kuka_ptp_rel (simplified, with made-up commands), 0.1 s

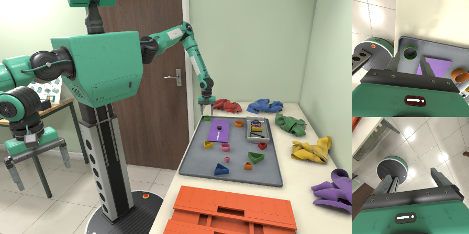R joints 14 86 -18 132 -96 90 -137, 382 -409 281, 0 0 -100, 0 -100 0, 110. L joints 47 107 -108 111 78 -30 -55, 177 630 56, 1 -1 -100, 88 47 0, 55. Torso joints 762. Base. Camera 1008 -503 640, -65 65 -39, 73 69 -7

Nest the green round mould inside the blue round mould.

L: PTP_REL {A1 -0.05, A2 0.01, A3 -0.13, A4 -0.10, A5 0.11, A6 0.19, A7 -0.18}
